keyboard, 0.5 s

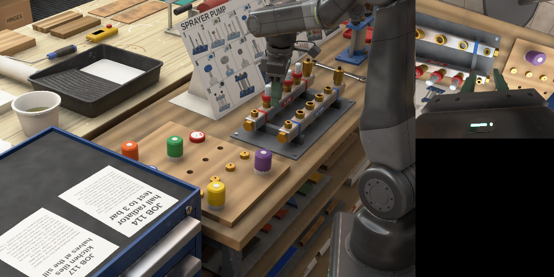R 184 701 1341, 0 100 1, -27 1 -96, 39. Base. Camera 846, 0 53 85, 100 0 0

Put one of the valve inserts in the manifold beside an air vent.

> a42 f7 s47 q40
